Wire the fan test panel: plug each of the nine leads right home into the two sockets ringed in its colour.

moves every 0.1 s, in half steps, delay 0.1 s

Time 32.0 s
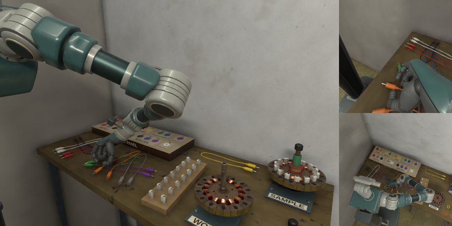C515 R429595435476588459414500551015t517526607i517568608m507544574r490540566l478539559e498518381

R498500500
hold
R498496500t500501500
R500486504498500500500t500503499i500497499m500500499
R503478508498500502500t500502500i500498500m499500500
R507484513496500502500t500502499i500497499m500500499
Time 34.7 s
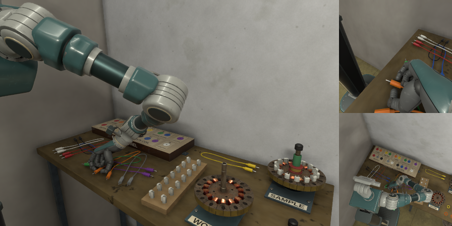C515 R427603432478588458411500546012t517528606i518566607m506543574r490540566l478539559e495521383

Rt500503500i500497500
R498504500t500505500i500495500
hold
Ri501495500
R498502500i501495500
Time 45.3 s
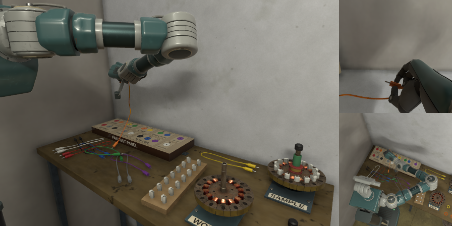C515 R443527512512540591412461528002t518534606i518557608m507545563r490543556l478542551e504485401

R537582542496524485500t501510495i502490494
R534590536494522483500t501511494
R531596532490522479500i501490494
R529598529488522479500
R527600527486522478500
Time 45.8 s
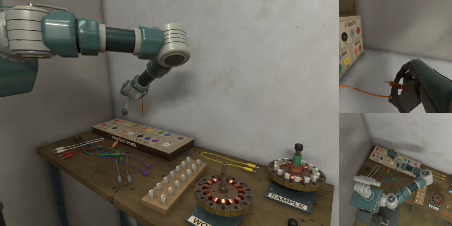C515 R454551522537542583416477549001t518535606i518556608m507545563r490543556l478542551e498490417

R524594523488518483500
R516584518489514487500
R509570509493510491500
R502554502
R498530498t501508496i502492496
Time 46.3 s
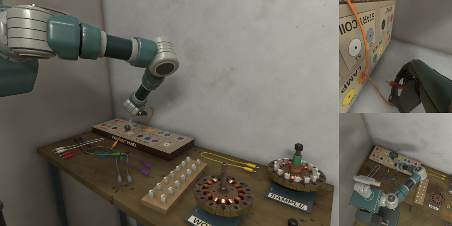C515 R461573527552543573421492561001t518535606i518556608m507545563r490543556l478542551e490499426

Rt500505498i501495498m500500499
R496498500
hold
hold
hold
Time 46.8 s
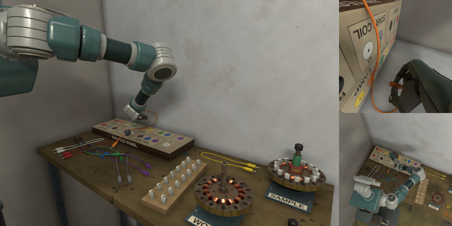C515 R461576527552543573421492561002t518534606i519557608m507545562r490543556l478542551e490500426

hold
R498498500
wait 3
R498510500498500500500
R502524500496500502500
R502532498494500501500
R502532498494500501500
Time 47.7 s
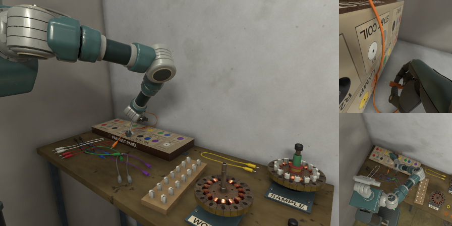C515 R462580527552546572421493561002t518534606i519557608m507545562r490543556l478542551e489502427

R500526498
R500516498498500500500
R496512498
R496512498498500502500
R496508500496500504500
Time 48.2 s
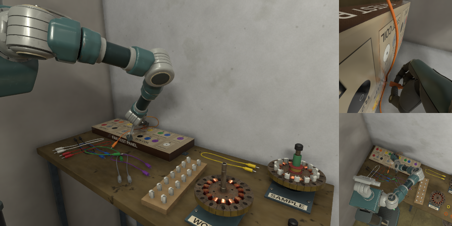C515 R462586527551548571421494561002t518534606i519557608m507545562r490543556l478542551e488505427

R496506498493500505500
hold
Ri501494496m500500501
Rt501507497i501493496
Rt502508496i502492495
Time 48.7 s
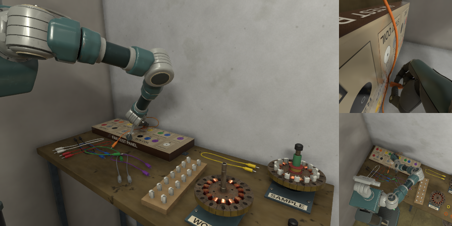C515 R462586527550551570421494561002t517534606i518557608m507545563r490543556l478542551e488505428

Rt502511495i502489494
R498506496t503518490i504483489m500499501r500500501l500500501
R499510494t504525484i505478483
R501514494
R501516494t504525483i506476482m500500499r500500499
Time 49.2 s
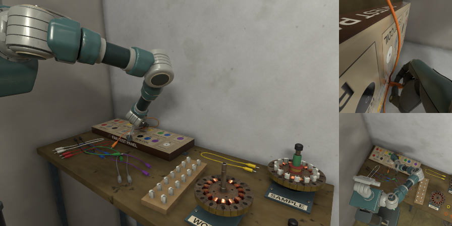C515 R462587526550551570421494561000t517536606i518557608m507544564r490543557l478542551e488506427

R499520494
R499522494l500500499
R501524492
R501522492
hold
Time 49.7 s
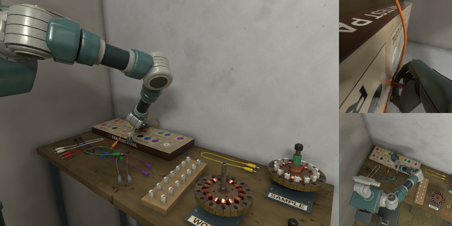C515 R462589526550550570421493561000t516536606i518557609m507545563r490543556l478542551e487508427

hold
R499516494
R499508494
R496502496
R496498496
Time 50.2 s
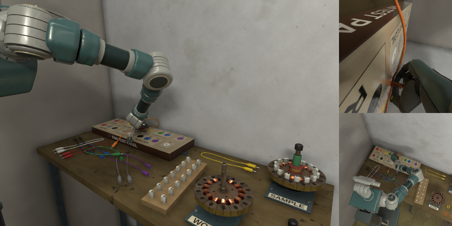C515 R462589526550551570421493561000t516536606i518557609m507545563r490543556l478542551e487507427

R496498496
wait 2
Rt502513493i503486492
Rt499500500i500499500
Rt500499500i500501500
Rt500498500i500502500
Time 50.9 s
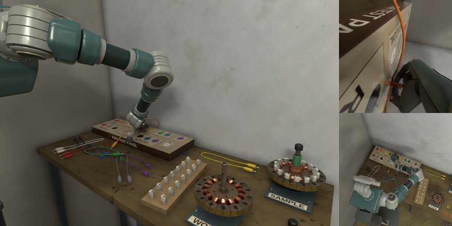C515 R462589526550551570421494561001t516535607i518558609m507545563r490543556l478542551e487507427

Rt501498499i500501499
R498500500t500497500i500502499
Rt500493500i499508499m500499504r500500503l501499503
Rt500495500i499508498m500498507r500499504
Ri500505499m500499509r500498507l501498506
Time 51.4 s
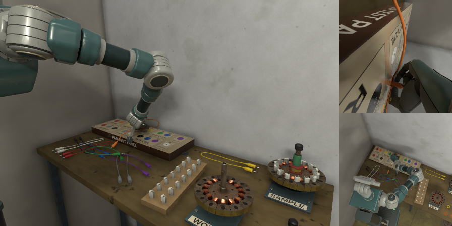C515 R462589526550551570421494561010t517530607i518564608m507544565r490542557l478541552e487507427

Rt501499500i500501500l500499504
Ri500499500m499501504r500500504l500500503
R496496500m499501502r500500502l500500502
R492496495i500499500m500500502r500500502
R487494487m500500501
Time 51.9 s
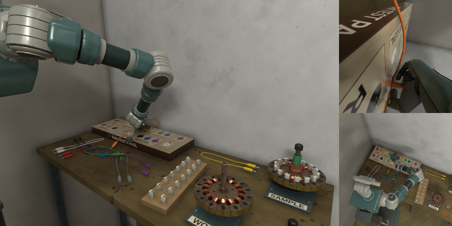C515 R462589526550551570421494561013t517528606i517567607m506544573r490541564l478540558e488507427

R482486478498500500500r500500502l501500501
R481470474496500502500
R482448478493500505500
R487428487489500509500l500499501
R491426491489500509500
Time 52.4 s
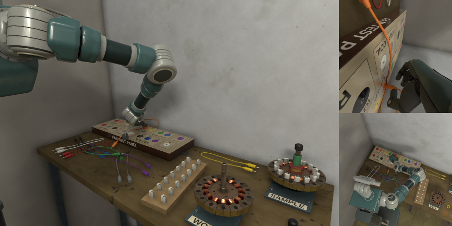C515 R458583521549554568421494561012t517528606i517566608m506543574r490541566l479540559e491501426

R495440493491500507500
R494464495494500503500
R496484500
hold
R498500500500500500500
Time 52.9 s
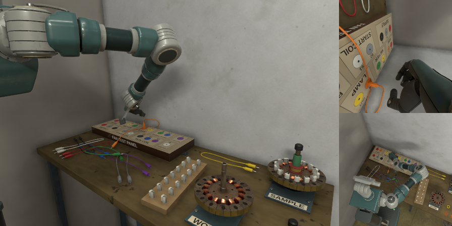C515 R457570520546561564421494562012t517528606i517566608m506543574r490541566l479539560e493487425

hold
R494498499
R484498500499496506500
R462496502498490514500
R439492501500486522500
R417486501497480528500e498522498
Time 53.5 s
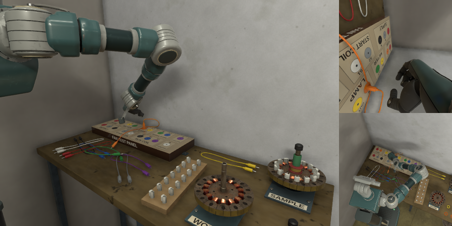C515 R451570520538565566419489558012t517528606i517566608m506543574r490541566l479539560e493489425

R402480495494476534500e498522498
R390474490492470537500e499536492
R390470479488468539500e500546486
R399468470482466536500e500546484
R410468462478466532500e498550482
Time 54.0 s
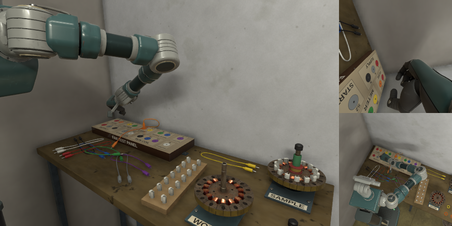C515 R423564518498576565415465539012t517528606i517566608m506543574r490541566l479539560e493497424

R428472458473470525500e499556476
R451478454470474517500e497556475
R477488455467480506500e495556473
R499494458464488498500e493554475
R520502464463498492500e493550473
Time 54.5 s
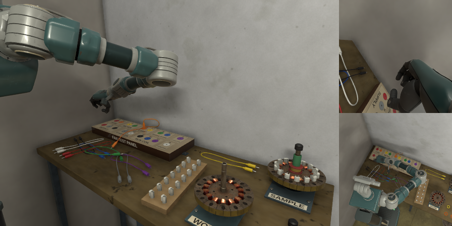C515 R409559505472588540413460529012t517528606i517566608m506543574r490541566l479539560e492510418

R538508470463506486500e493544475
R549512473466514482500e493540475
R557512478468520480500e495532477
R561510481470522481500e496524481
R558510484474522483500e496520483
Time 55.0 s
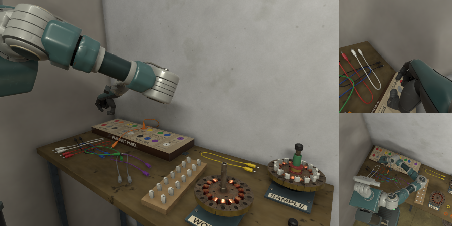C515 R422562497487598511414483547012t517528606i517566608m506543574r490541566l479539560e490519411

R550508486480520484500e496518485
R538506488485518488500e497512490
R523502493491512491500e499508494
hold
R498498500
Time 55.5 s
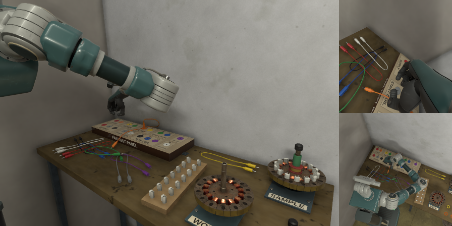C515 R434564493498600498421500561012t517528606i517566608m506543574r490541566l479539560e490522409

R496500500500500500500
hold
hold
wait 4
R498514498
R498530498
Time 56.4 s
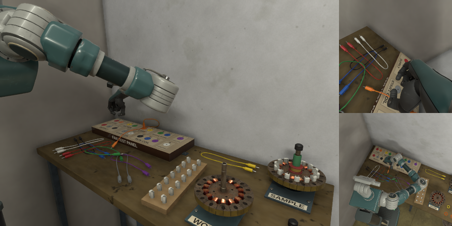C515 R434565493498600497421500561012t517528606i517566608m506543574r490541566l479539560e490523408

R496540498
R496542500
R496546500
R496546500
R498546498
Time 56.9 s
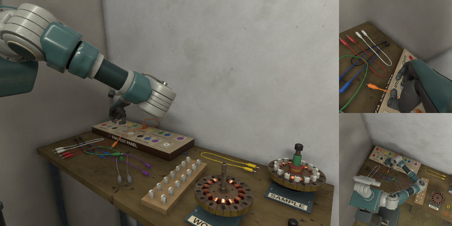C515 R434577493498600497421500561012t517528606i517566608m506543574r490541566l479539560e487527407

R498546500
R496546498
R496544500
R498540500
R498534500
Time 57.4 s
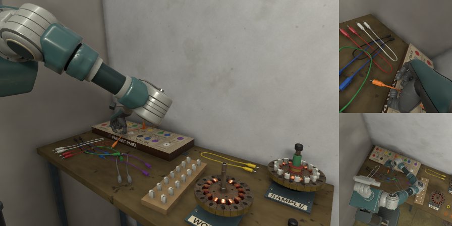C515 R434588493498600497421500561012t517528606i517566608m506543574r490541566l479539560e484531406

R498518500
R498506498
hold
hold
R487502487
R475504473
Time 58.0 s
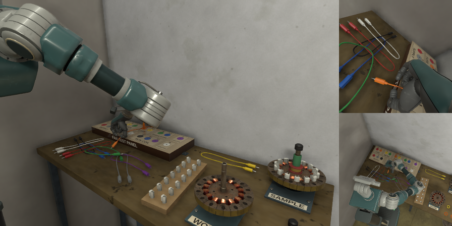C515 R434592493498600498421500562012t517528606i517566608m506543574r490541566l479539560e483533406

R468508462
R468510462
R479518473
R493524491
R500524504
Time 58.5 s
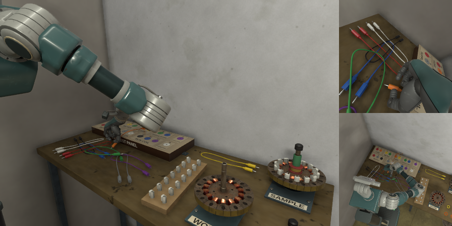C515 R428596485498600497421500561012t517528606i517566608m506543574r490541566l479539560e483535401

R503520508
R503518506500498498500
R501514506
R500508504
hold
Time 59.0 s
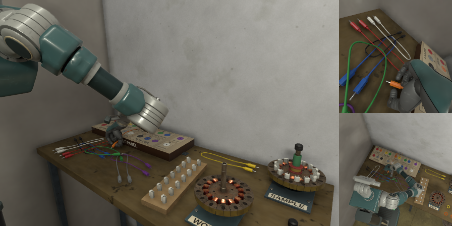C515 R429600487499600498421500561012t517528606i517566608m506543574r490541566l479539559e481537402

hold
Rr500499500
Rl500501500
R500500500t500505500i500495500
hold
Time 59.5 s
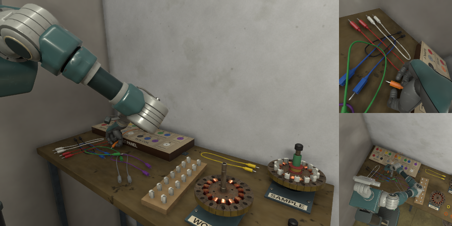C515 R429600487499600498421500561011t517528606i517566608m506543574r490540566l479539559e481537402

R500500502i501495500
Ri501495500
Rt500501500i501495500
Rt500501500i500495500
Rt500503500i500495500
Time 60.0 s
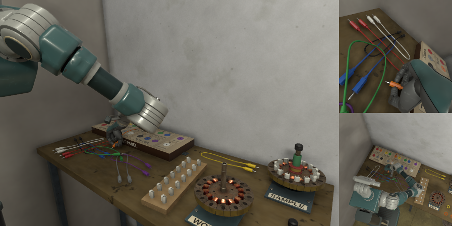C515 R429600488499600498421501561003t517533607i519558608m506543574r490540566l479540559e481537403

Rt500499499i500499499
Rt501503498i501496498m500500499r500501499l500500499
Rt501504498i501495497m500500497r500500497l500500497
hold
R498498500m500500497r500500497
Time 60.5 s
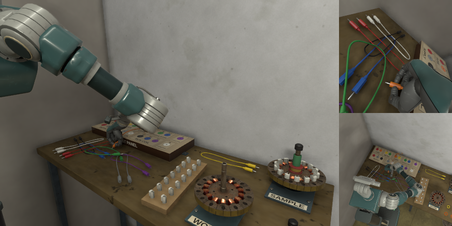C515 R429600488499600498421501561001t518534606i519556608m506543571r490540564l479540557e481536403

R498490498m500500497r500500497l500501498
R498484498t500504498m500500497r500500497l501501498
R498480500m500500497r500500497l500501498
R496478500
R496476500m500500497r500501498l500500498
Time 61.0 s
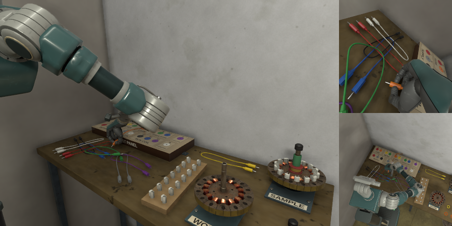C515 R429597488499600497421501561001t518534606i519557608m506543567r490540560l479541554e482535403

R496476500
R498476500e510486501
R498480498m500501499r499501499
hold
hold
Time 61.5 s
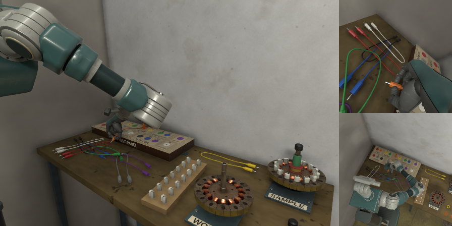C515 R429591488499600498421501561001t518534606i518557608m506544565r490541558l479541553e484533403

hold
R498480500t500507497i501493496r500501500
R498456500t501510495i502489494r500501499
R498426502t501511495m500500499l500501499
R496406504502500500500r500501498
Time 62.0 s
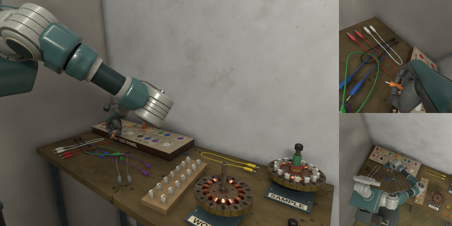C515 R429583488499600498421500561001t518534606i518556608m506544564r490542558l478541552e486530403

R494408515507500495500t501511494l500501499
R492424531513502489500i502489493m500501499
R488454553520500484500
R488482571526500481500
R487498579531500479500
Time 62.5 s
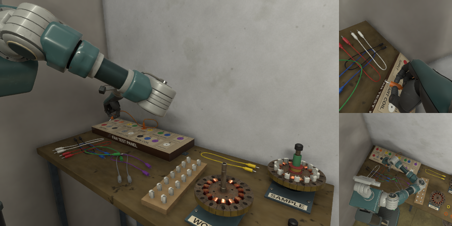C515 R428567499509599512421500561002t518534606i518556608m506545563r490543556l478542551e486526411

R487498581533500478500
R485498579535500476500
R485500579535500476500
R485500579533500476500
R487500581533500476500
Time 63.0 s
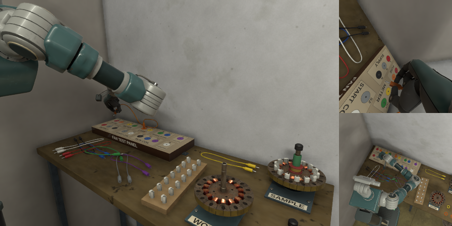C515 R426566522530587539421499561002t518534606i519556608m506545563r490543556l478542551e477529422

R485500581535500478500
R485500579535500478500
R487500579533500476500
R487502579533500476500
R487508577533502478500
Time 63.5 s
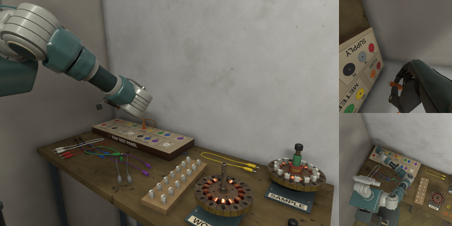C515 R425565543545567560421498561002t518534606i519556608m506545563r490543556l478542551e467532429

R488518569531502479500
R489538547524500483500
R493554525515498488500
R495558508509498493500
R498546500
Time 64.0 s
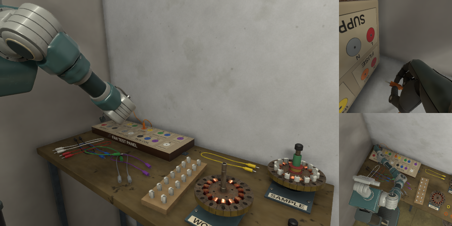C515 R423575557554545571421497561002t518534606i519556608m506545563r490543556l478542551e449541433

R498526498502500498500
R498508498
hold
R498500498
hold
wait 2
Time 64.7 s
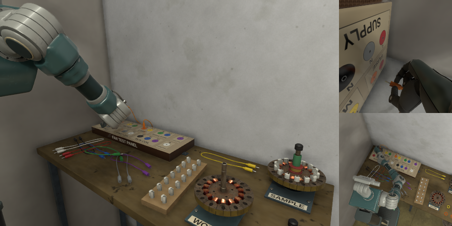C515 R423578557554544572421497561002t518534606i519556608m506545563r490543556l478542551e447542433

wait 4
R498512500
R498524500498500500500
R496530498496500498500
R496524498496500498500
R498520498
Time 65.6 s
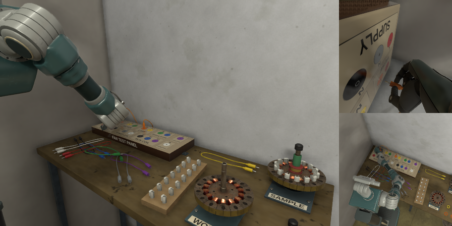C515 R423584556554545571421499561002t518534606i519556608m506545563r490543556l478542551e445543433

R498514498
R498510498498500502500
R498508498
R498508498496500504500
R496506498491500505500
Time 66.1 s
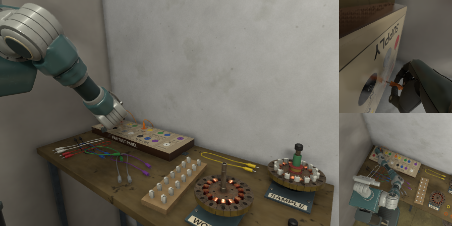C515 R423587556554548570421499561002t517534606i519556608m506545563r490543556l478542551e444543433

R498504498
R500504498498500502500t501509496i502490494
Rt501508497i502491495
R498500498t501509496i502490494
Rt501510495i502489493
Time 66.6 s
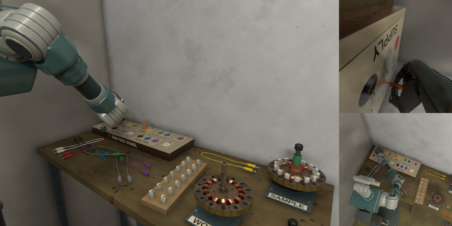C515 R423588556553551568421499561002t517534606i519556608m506545563r490543556l478542551e445542434

Rt501511495i502488493
Rt502512494i503488492
R498502496t502516491i503483489
R501506492t503520487i502480484
R499508492t503518489i504482487
